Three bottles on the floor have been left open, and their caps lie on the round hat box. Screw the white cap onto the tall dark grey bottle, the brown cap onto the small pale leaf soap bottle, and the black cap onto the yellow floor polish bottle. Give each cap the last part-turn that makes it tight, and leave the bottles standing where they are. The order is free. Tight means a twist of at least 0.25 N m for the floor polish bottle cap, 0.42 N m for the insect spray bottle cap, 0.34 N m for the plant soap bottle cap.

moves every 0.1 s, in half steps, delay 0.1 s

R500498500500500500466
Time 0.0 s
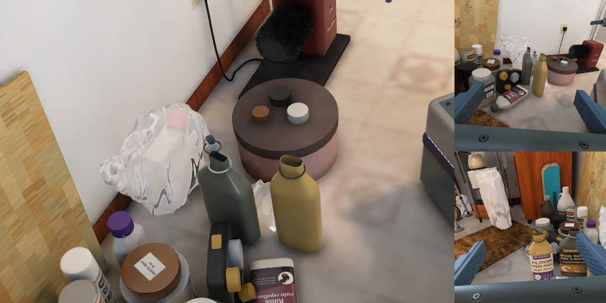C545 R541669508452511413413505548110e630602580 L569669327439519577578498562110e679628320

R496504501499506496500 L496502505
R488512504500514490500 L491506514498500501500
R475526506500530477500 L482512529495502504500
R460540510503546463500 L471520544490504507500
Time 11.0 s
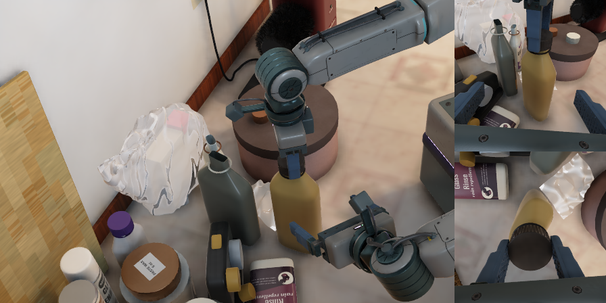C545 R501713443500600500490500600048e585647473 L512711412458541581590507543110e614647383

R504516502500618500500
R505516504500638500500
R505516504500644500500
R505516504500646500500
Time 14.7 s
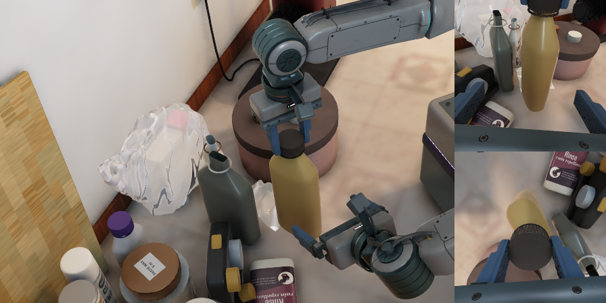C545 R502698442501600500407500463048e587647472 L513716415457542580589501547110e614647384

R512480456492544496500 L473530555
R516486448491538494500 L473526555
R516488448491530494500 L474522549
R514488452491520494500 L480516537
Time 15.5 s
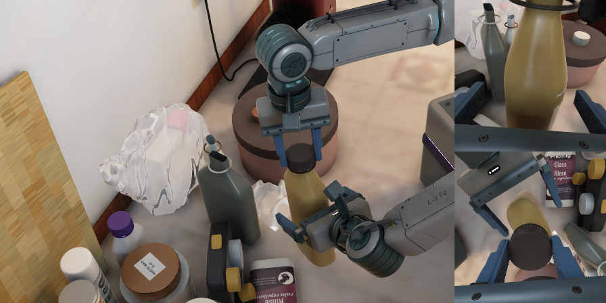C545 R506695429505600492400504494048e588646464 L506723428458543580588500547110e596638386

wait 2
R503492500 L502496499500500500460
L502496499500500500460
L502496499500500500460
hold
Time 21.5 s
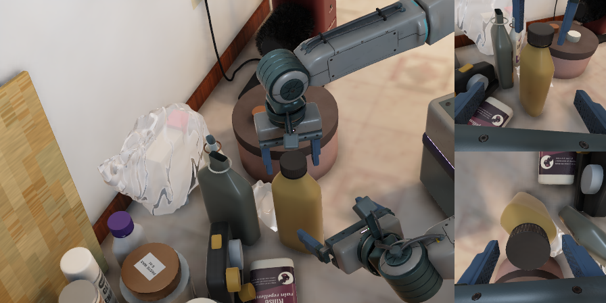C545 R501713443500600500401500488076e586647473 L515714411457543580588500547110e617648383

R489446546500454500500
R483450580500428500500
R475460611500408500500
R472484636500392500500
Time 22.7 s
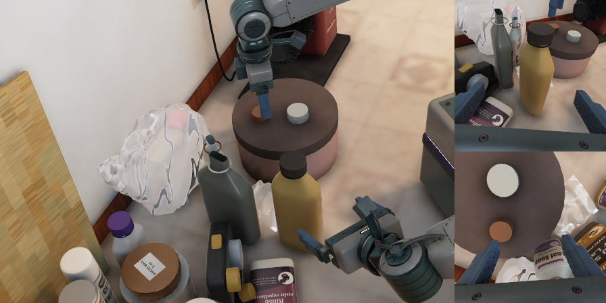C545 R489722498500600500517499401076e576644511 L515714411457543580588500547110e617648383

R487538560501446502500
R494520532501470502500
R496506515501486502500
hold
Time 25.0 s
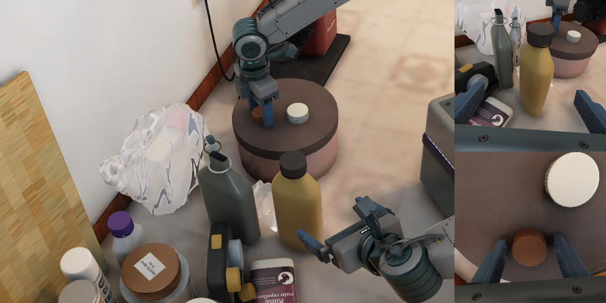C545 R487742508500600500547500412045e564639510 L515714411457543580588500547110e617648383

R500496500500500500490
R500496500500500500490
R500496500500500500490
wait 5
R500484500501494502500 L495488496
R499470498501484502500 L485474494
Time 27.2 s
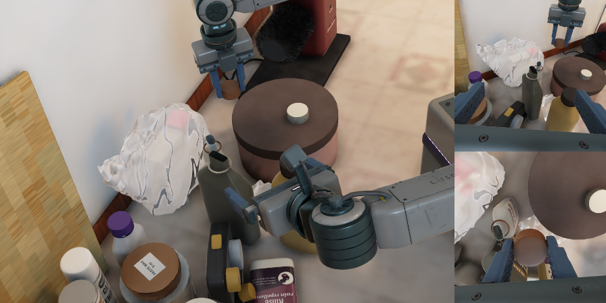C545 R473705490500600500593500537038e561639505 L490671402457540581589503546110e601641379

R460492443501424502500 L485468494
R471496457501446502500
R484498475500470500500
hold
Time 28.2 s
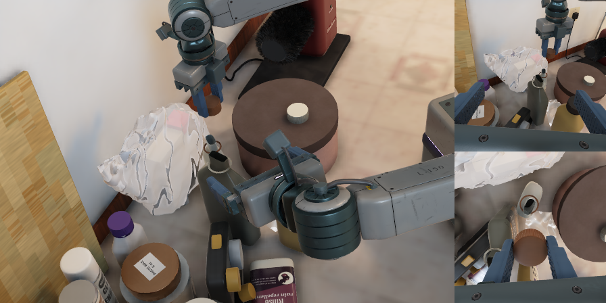C545 R464703478500600500560500580038e552633494 L486664400456539581589504546110e598639378

R502532499e500536500 L502534499e496534498
R502552499e499552498 L500552500e496550498
R502562499e499556498 L500562500e496554498
R500562500e496554498 L500562500e498554497
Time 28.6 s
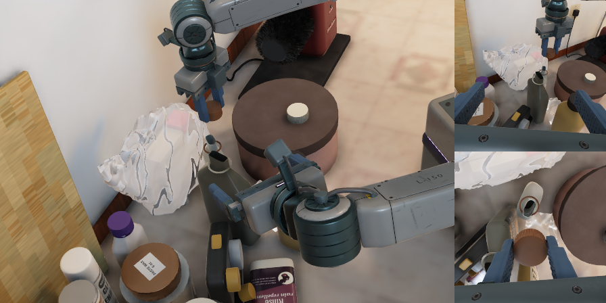C545 R464708478500600500560500580038e552638494 L486669400456540581589504546110e598644378

R500556500e499554498 L502556499e498554497
R500542500e501556502 L502544499e499554498
R500524500e501542502 Le497540500
hold
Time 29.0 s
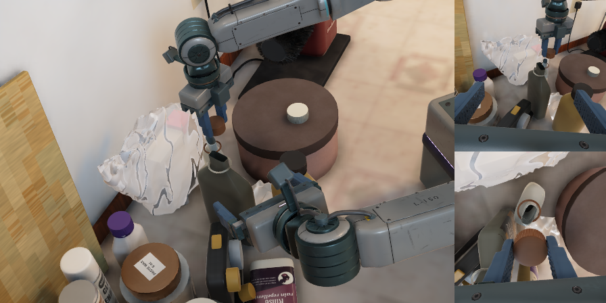C545 R464718478500600500560500580038e552647494 L485679400456539581589504546110e597653377

hold
hold
hold
R495502504
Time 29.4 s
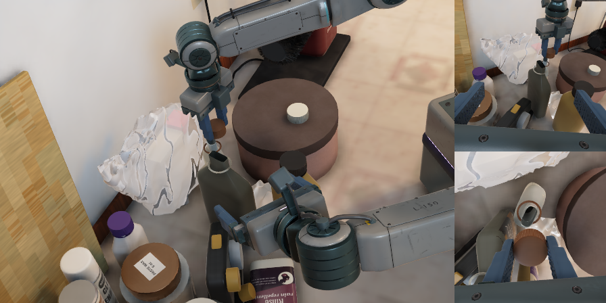C545 R464720478500600500561500580038e552650494 L486680400456540581589504546110e597656378

R490506507
R482514516
R477520520
R477526520
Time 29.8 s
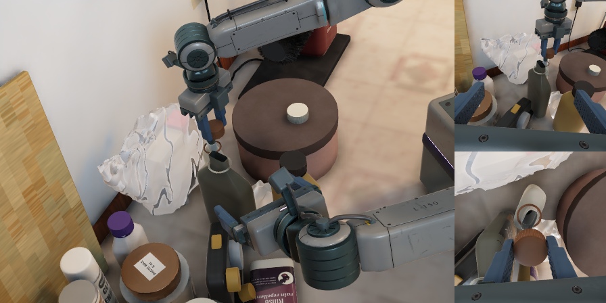C545 R463721479500600500561500580038e550649494 L486680400456540581589504546110e597656378

R484530515
R490532507
R497532502
R500530500
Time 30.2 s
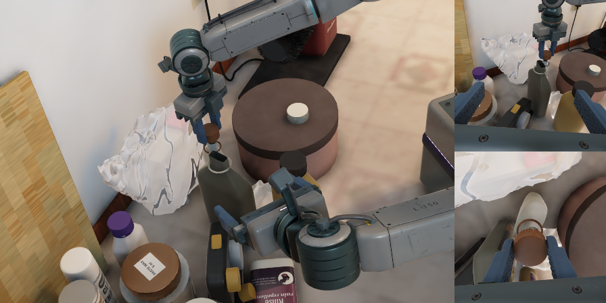C545 R459726482500600500561500580038e545645494 L486680400456540581589504546110e597656378

R502528499
R500522500
R502516499
hold
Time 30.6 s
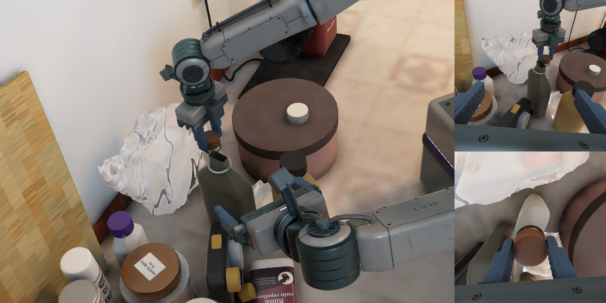C545 R459732482500600500560500580038e542642492 L486680400456540581589504546110e598656378

R503504500
hold
hold
R504510502
R506516501500502500500
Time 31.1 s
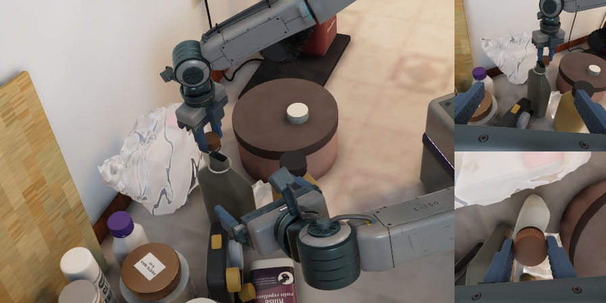C545 R459732482500600500560500580038e542642492 L486680400456539581589504546110e597656378

R507516502500522500500
R507518502500550500500
R508518501498588501500
R508518501500618500500
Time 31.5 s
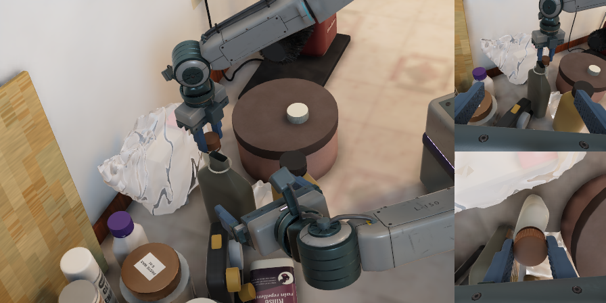C545 R459732482500600500568500573038e541641491 L486680400456539581589504546110e597656378

R508518501500636500500
R508518501500644500500
R508518501500646500500
R508518501500648500500
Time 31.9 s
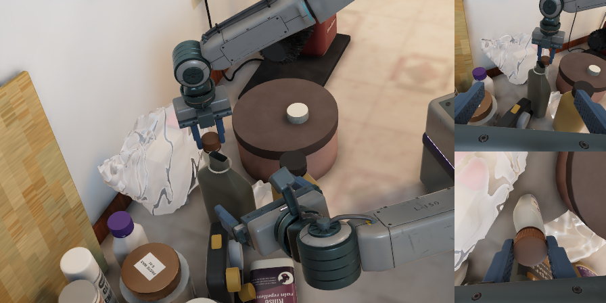C545 R459732482500600500599500512038e541641491 L486680400456539581589504546110e597656378

R508518501500648500500
R508518501500648500500
R508518501500648500500
R507518500500648500500
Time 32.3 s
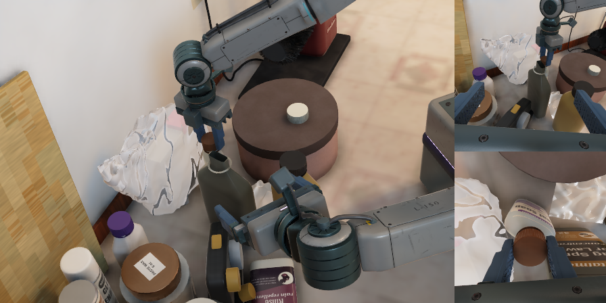C545 R459732482500600500575500434038e542642492 L486680400456539581589504546110e597656378

R507518500500648500500
R507518500500648500500
R507518500500648500500
R507518500500648500500
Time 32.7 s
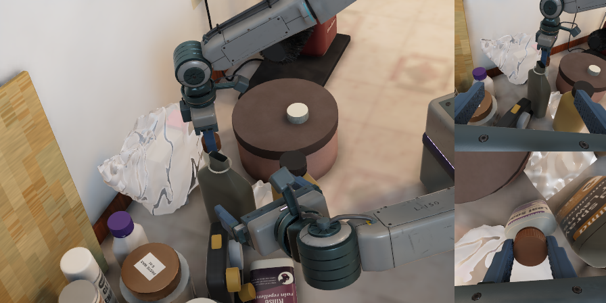C545 R459733482500600500501500400038e542642492 L486680400456539581589504546110e597656378

R507518500500648500500
R507518500500648500500
R506518501500648500500
R506518501500644500500
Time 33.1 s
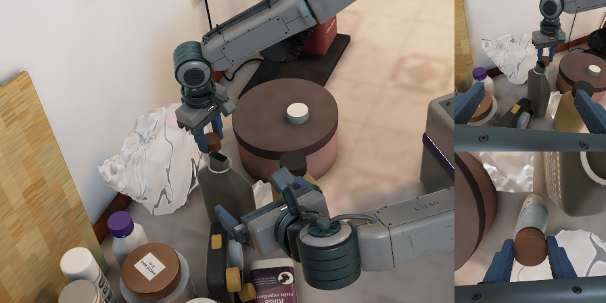C545 R459733482500600500426500432038e542641491 L486680400456539581589504546110e597656378

R506518501500624500500
R507518500498598501500
R507518500498562501500
hold
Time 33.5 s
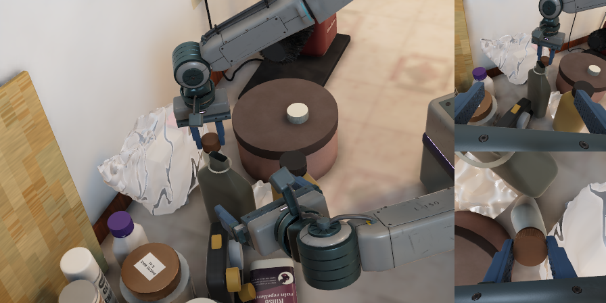C545 R459733482500600500400501498038e541641491 L486680400456539581589504546110e597656378

hold
hold
hold
R506510501
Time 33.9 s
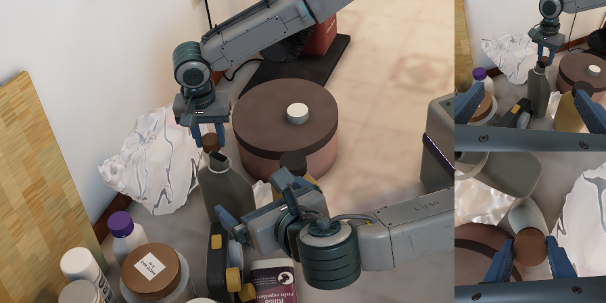C545 R459733482500600500401500512038e541641491 L486680400456539581589504546110e597656378

R506500501
R506480501
R503454500
R500414500
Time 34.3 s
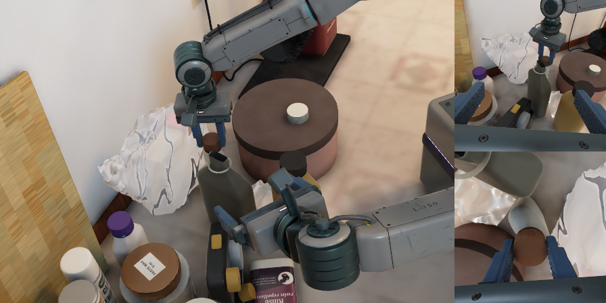C545 R460733482500600500401500512038e543643492 L485681400456540581589504546110e597656378

R496382498
R500360500 L502498499
R500352500
R503346500
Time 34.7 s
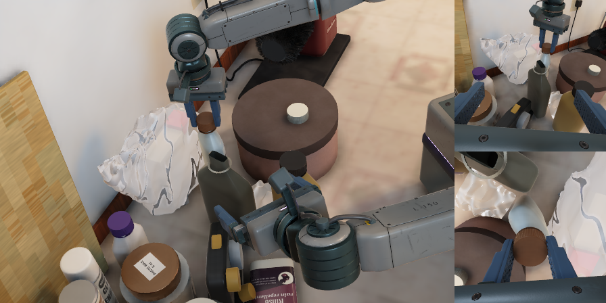C545 R459714482500600500401500512038e548647496 L485680400456539581589504546110e597656378

R502344499
R503344500498500501500
R503346500498500504500
R506356491
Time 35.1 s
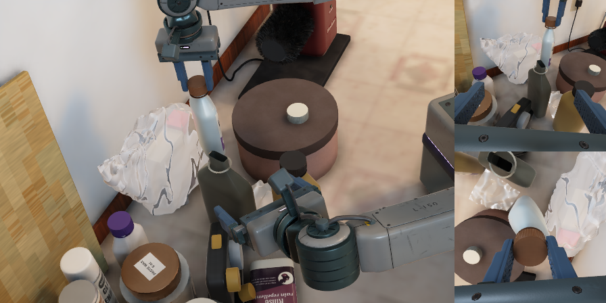C545 R460690482499600499401499512038e548647499 L485681400456539581589504546110e597656377

R508372474498498504500
R512398446499496506500
R519426418498494507500
R526454391499492508500
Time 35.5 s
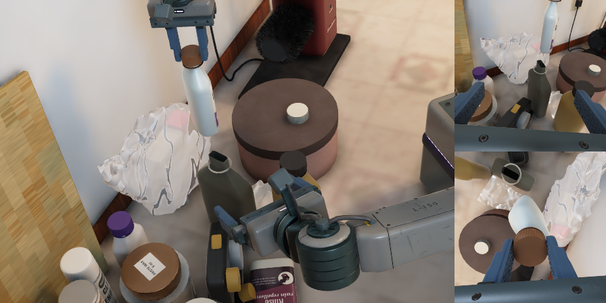C545 R461670477497600498401497511038e546645499 L485681400456540581589504546110e597656377

R530474370499492506500 L501498502
R534486358501492504500 L498500507501500502500
R534490355502492503500 L492502516
R535490357502492503500 L484508529503502500500
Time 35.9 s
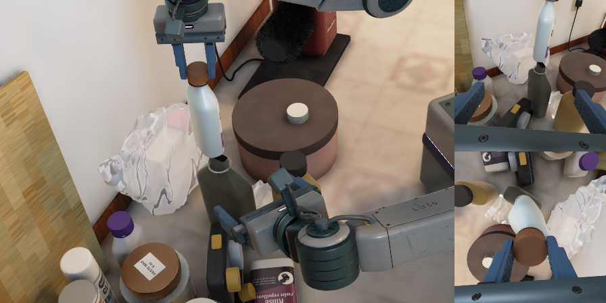C545 R466667456494600498400494506038e548647483 L485681401456539581589504546110e597656378

R538490360503494500500 L477514542
R541492365502496499500 L470522557503500500500
R542492372500498497500 L466524565
R541492387500498497500 L468526564
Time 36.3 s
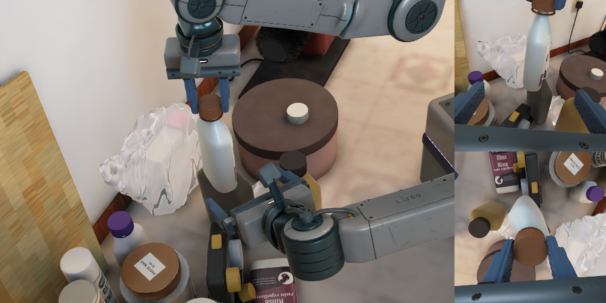C545 R472666433494600500400494503038e553646463 L481684408457538582589504546110e594654380

R535492404 L470522557
R527492430 L478516544
R519492451499500498500 L486512531
R510492473 L492504516
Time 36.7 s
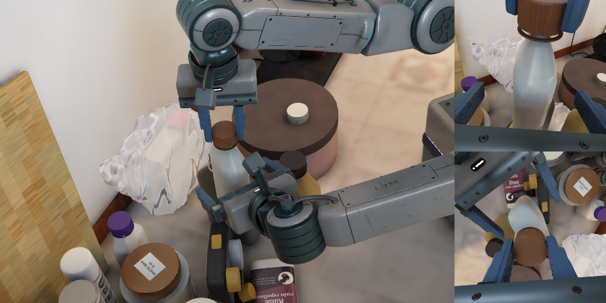C545 R477666418495600500400495502038e558643450 L476688417456538582589503546110e589650385

hold
hold
R503494500501500502500
hold
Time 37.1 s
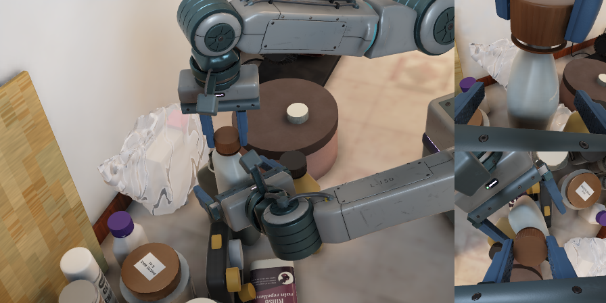C545 R478666415496600499400496502038e559642448 L475689419456538582589504546110e587649386

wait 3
L503496500500500500460
L503496500500500500460
L503496500500500500460
L500498500
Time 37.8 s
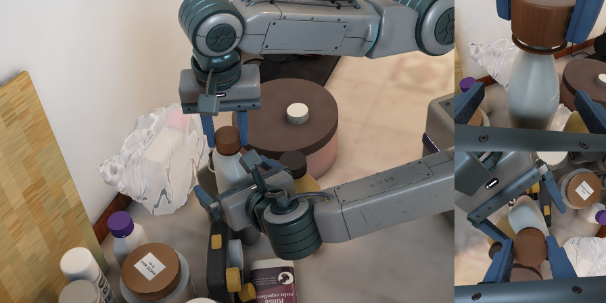C545 R478666415495600500400495502038e559642448 L475689419456538582589503546110e587649386

L500498500500500500460
L500498500498500501460
L502496499498500501460
R502494499 L502496499501500502490
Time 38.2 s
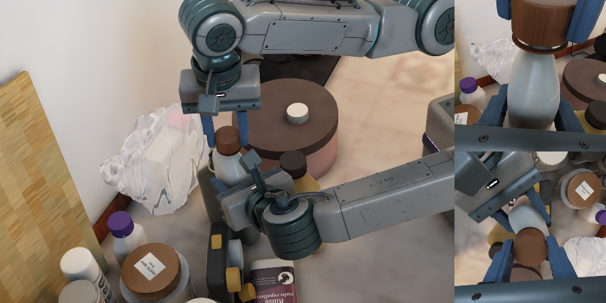C545 R478666415495600500400495502038e559642448 L475689419456538582589503546043e587649386

R502494499500516500500 L502496499501500502490
R500496500499546498500 L502496499501500502490
R500494500497572500500
R500494500497582500500
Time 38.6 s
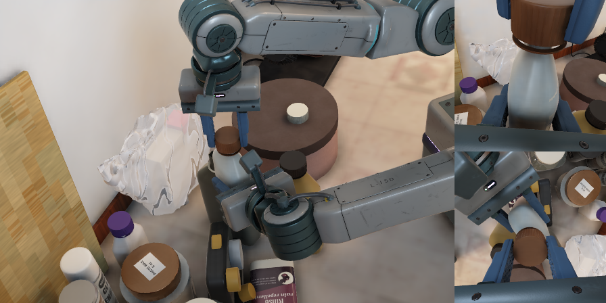C545 R478666415495600500401495511038e559642447 L475689419456538582589503546042e587649386

R500494500497576500500
R500494500497564500500
R500494500498548501500 L500496500
hold
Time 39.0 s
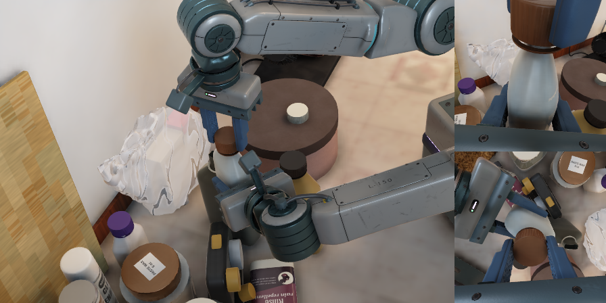C545 R478666415496600500413497550038e559642448 L476689419458538582590503544042e587649385

hold
hold
hold
L502496499498496501527
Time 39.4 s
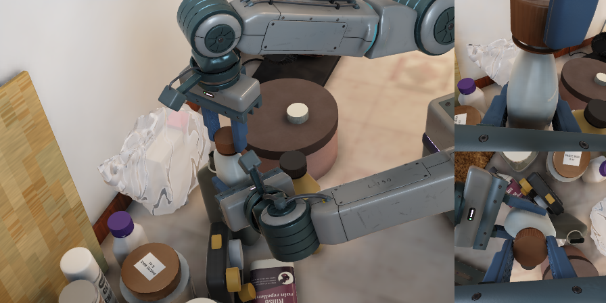C545 R478666415496600500419497559038e559642447 L475689419458538582590503544042e586648385

hold
hold
L500496500
hold
hold
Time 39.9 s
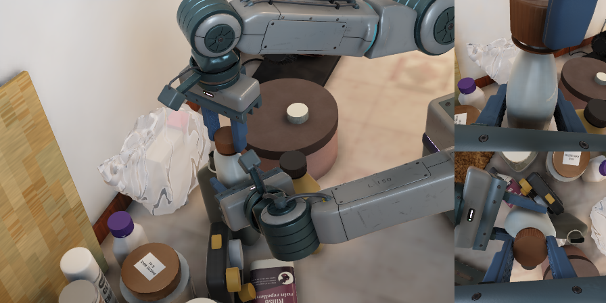C545 R478666415496600500420497560038e559642447 L475689419458538582590504544061e587649385

R501494502 L502496499501498502540
R499494508 L506494491
R494494519 L513488478
R489496538500500503500 L523478458
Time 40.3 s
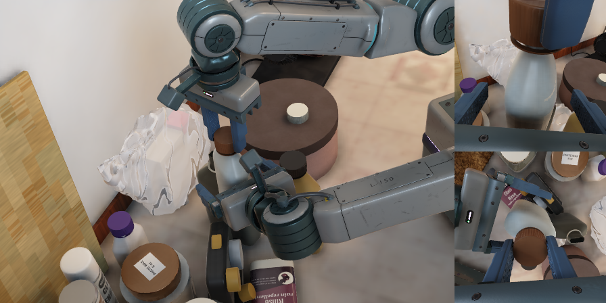C545 R478666416496600500421496561038e559642448 L475688419456538582589504546109e587649385

R482496556 L531470442
R476496575 L537464430
R470494590500500503500 L540464430
R468496604498500504500 L535468439
